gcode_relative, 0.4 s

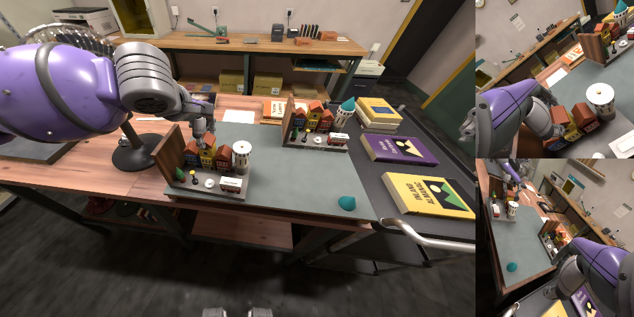R 329 -430 282, 0 0 -100, 88 48 0, 46, tips 15 16 124, 23 78 126, 7 77 125, -10 40 66. L 466 87 179, 2 -1 -100, -98 20 -2, 34, tips 15 -22 124, 24 -70 125, 6 -71 125, -10 -42 56. Base. Head 0 49. Camera 140 0 466, 66 0 -75, 0 -100 0

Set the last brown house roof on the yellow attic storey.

T1 G91 G1 X0.0 Y0.0 Z0.0 A0.0 B0.0 C0.0 S46.6
T2 G91 G1 X-0.2 Y0.3 Z-6.6 A0.0 B-0.5 C0.0 S18.7
